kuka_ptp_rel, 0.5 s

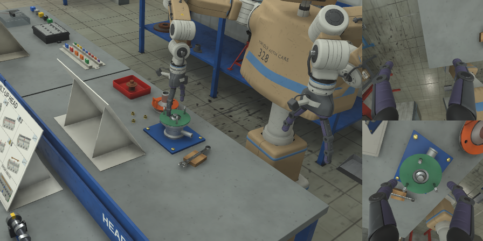R joints 104 28 -113 108 -71 7 -48, 370 -216 143, 0 0 -100, -80 -60 0, 110, tips 0 -64 147, 0 62 147. L joints -24 147 24 89 -76 50 -149, 372 428 382, 0 0 -100, 0 -100 0, 126, tips 0 75 146, 0 -74 147. Torso joints 603. Base. Camera 1099 991 961, -45 -72 -53, -87 50 6

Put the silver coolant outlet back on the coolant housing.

R: PTP_REL {A1 3.62, A2 15.10, A3 -3.20, A4 9.36, A5 -1.18, A6 -2.01, A7 3.75}
R: GRIP(75.7)
R: SET_thumb({thumb_x 0.0, thumb_y 12.5, thumb_z -0.4})
R: SET_index({index_x 0.0, index_y -21.6, index_z -0.3})
L: PTP_REL {A1 -0.04, A2 0.04, A3 -0.03, A4 -0.09, A5 0.00, A6 0.04, A7 -0.06}
